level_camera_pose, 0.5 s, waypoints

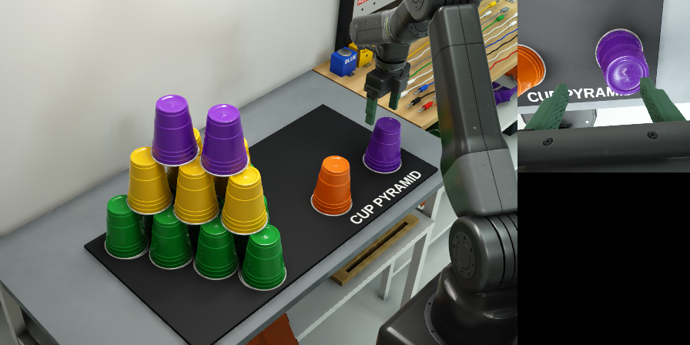R 315 965 1364, 0 100 0, 71 0 71, 80. Base. Camera 1143, 1 65 76, 100 -2 0
R579741591500600500571500571080 B500500500

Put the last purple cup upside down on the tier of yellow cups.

R585746596500600500571500570080
